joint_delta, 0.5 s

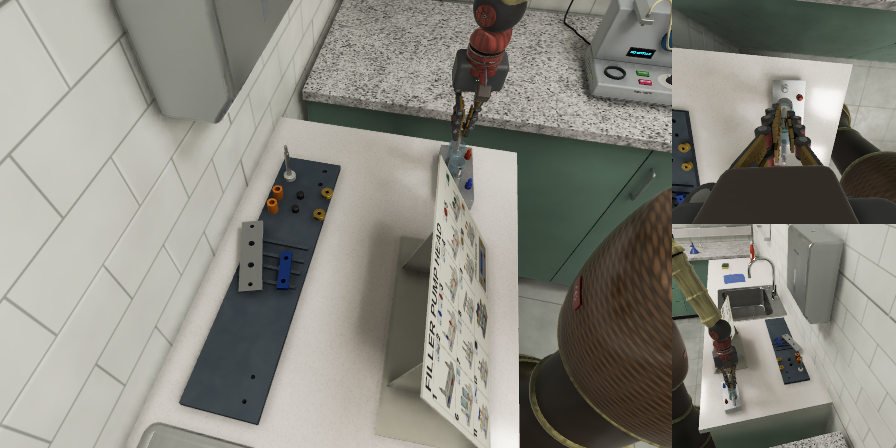R joints 32 19 35 98 -7 25 52, 472 -290 141, 1 -7 -100, -97 -23 0, 8. Torso joints 431. Base. Camera 480 479 779, 21 -56 -81, -94 -33 -1

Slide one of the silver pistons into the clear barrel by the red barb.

R501515510494495481505492
